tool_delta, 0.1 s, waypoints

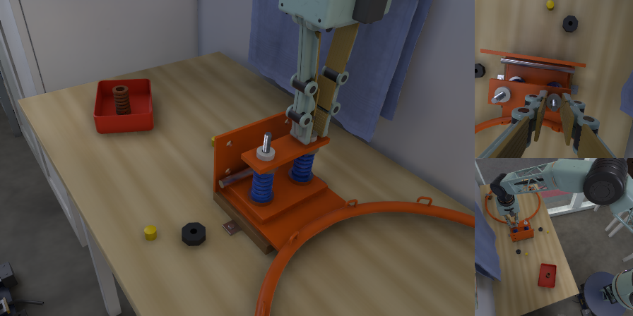R 128 315 493, 0 100 0, 80 0 60, 23. Camera 465, 3 62 78, 100 -5 0

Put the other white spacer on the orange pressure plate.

R500500501500500499518
